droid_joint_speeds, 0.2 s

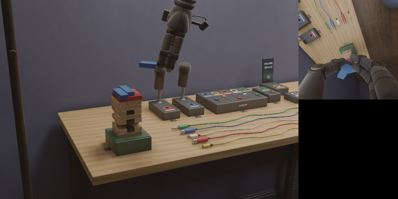R joints 17 134 -34 117 -46 20 33, 485 -772 284, 26 -12 -96, 21 97 -7, 13, tips 0 -19 176, 15 14 176, -15 21 179. Torso joints 610. Base. Camera 678 307 532, -13 -94 -31, -99 13 0

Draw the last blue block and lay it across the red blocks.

[-0.20, -0.02, 0.33, 0.13, -0.19, -0.16, 0.94, 1.00, 0.000, 0.000, 0.000, 0.000, 0.000, 0.000, 0.000, 0.000, 0.000, 0.003, 0.000, 0.000, 0.00]
